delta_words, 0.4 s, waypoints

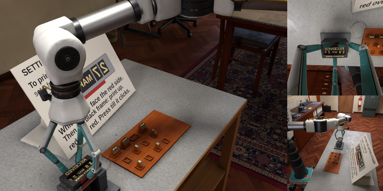R -156 539 517, 0 100 -5, 91 2 41, 46, tips 0 -27 198, 20 6 198, -35 20 200. Base. Camera 650, 0 55 84, 100 0 0

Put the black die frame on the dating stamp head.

R down 6 tipaway 1 ccw 1 tipright 1 close 15t500504500i490500498m515491496 B500501500
